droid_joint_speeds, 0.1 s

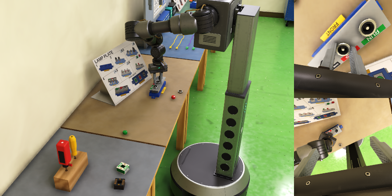R joints 150 1 -132 106 -35 48 -155, 452 -51 502, 0 0 -100, -14 -99 0, 110. L joints 78 9 -121 108 -62 -21 -44, 374 94 63, 0 0 -100, 78 63 0, 28. Torso joints 886. Base. Camera -379 1968 1166, 35 -78 -52, -92 -40 0

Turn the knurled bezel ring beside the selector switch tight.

[0.00, 0.00, 0.00, 0.00, 0.00, 0.00, 0.00, 0.00, 0.11, -0.04, -0.18, 0.00, 0.21, 0.07, -1.86, 1.00, 0.000, 0.000, 0.000, 0.00]
